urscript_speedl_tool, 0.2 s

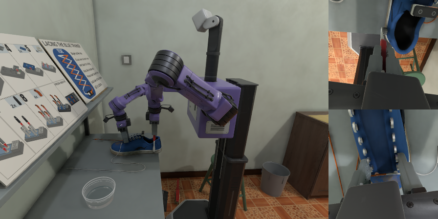R -211 483 913, 18 98 3, 14 0 -99, 47. L -44 417 867, -1 100 10, -1 -10 100, 9. Base. Camera 567, 1 31 95, 100 -2 0

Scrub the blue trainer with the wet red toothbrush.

speedl(in_tool([0.000, 0.000, 0.000, 0.00, 0.00, 0.00]), a=5) # right
rq_move(154) # right
speedl(in_tool([-0.088, 0.025, 0.000, -0.03, 0.12, -1.10]), a=5) # left
rq_move(255) # left
set_base([0.000, 0.000, 0.00])
